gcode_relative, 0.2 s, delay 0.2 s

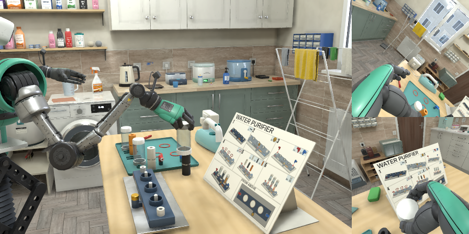R 384 -657 245, 62 4 -78, 7 -100 0, 48, tips 15 15 124, 24 78 126, 6 79 125, -10 42 56, -22 42 51. L 495 95 366, 1 -96 -27, -100 -4 8, 96, tips 15 12 123, 21 -106 124, 4 -106 125, -13 -107 122, -28 -104 102. Base. Camera -580 -1316 570, 79 56 -24, 58 -82 -2

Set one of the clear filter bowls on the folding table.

T1 G91 G1 X-21.4 Y-36.9 Z-15.1 A0.2 B0.1 C-3.3 S33.9
